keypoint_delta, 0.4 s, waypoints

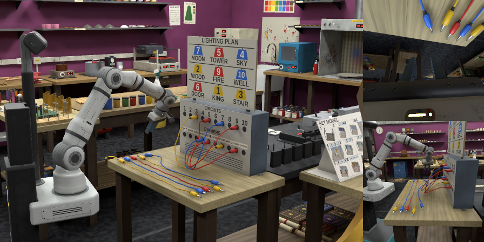R -170 595 2431, -44 85 28, -54 0 -84, 30. Base. Camera 1587, 0 22 98, 100 0 0

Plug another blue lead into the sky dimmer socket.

R496594503474502469503502457
